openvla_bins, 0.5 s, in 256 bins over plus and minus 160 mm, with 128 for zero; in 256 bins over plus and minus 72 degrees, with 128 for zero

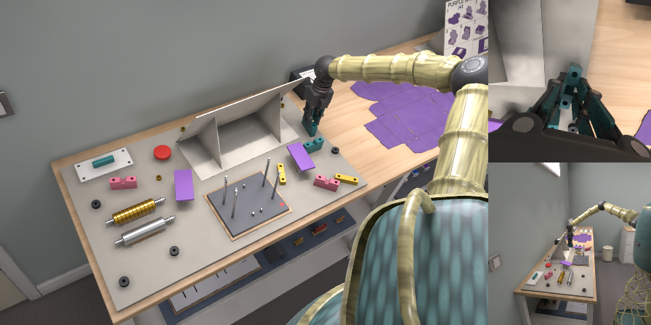R 250 -164 1481, -10 62 78, 94 -20 28, 19. Base. Camera 1097, 10 -62 -78

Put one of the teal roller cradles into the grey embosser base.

136 119 112 128 127 127 20 128 128 128
